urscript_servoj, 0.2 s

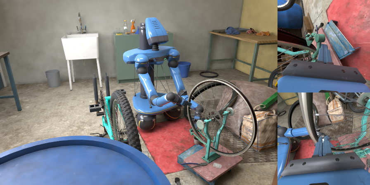R joints 14 50 74 69 -112 123, 665 -162 509, 9 87 -49, 99 -14 -8, 5. L joints -16 34 56 47 -54 29, 701 -98 239, 41 -73 -54, -27 47 -84, 0. Torso joints 10. Base. Camera 1730 -1416 1270, -76 53 -38, 58 81 -2
servoj([0.2443, 0.8717, 1.2919, 1.2039, -1.9596, 2.1502]) # right
rq_move(241) # right
servoj([-0.2784, 0.5921, 0.9851, 0.8189, -0.9344, 0.5136]) # left
rq_move(255) # left
set_torso([0.010])
set_base([0.000, 0.000, 0.0000])

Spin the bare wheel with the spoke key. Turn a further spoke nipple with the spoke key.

servoj([0.2387, 0.8640, 1.2982, 1.2006, -1.9538, 2.1501]) # right
rq_move(255) # right
servoj([-0.2783, 0.5915, 0.9870, 0.8205, -0.9343, 0.5136]) # left
set_base([0.000, 0.000, 0.0001])
